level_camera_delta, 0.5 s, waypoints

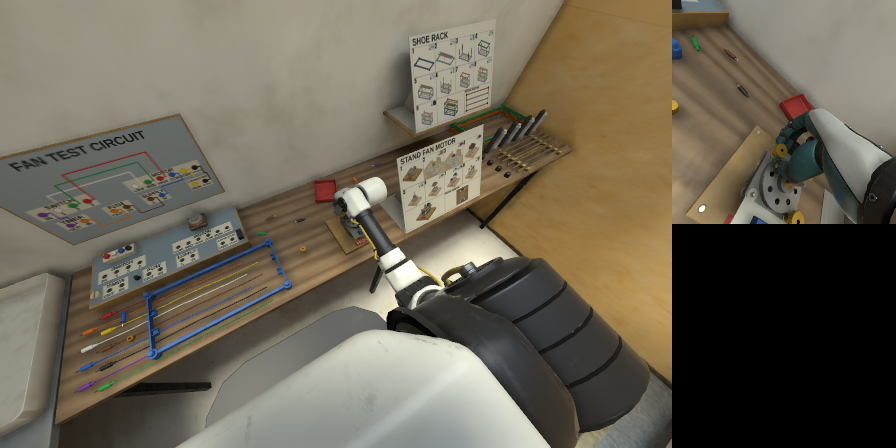R 26 661 512, 0 100 0, -58 1 81, 20, tips 15 29 124, 23 64 125, 6 65 125, -10 40 66, -21 39 60. Base. Head -29 55. Camera 1553, 0 82 57, 100 0 0

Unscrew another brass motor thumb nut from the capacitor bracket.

R500500500500412500480t504539482i497478491m499480491r500500497l501500497 B500500500
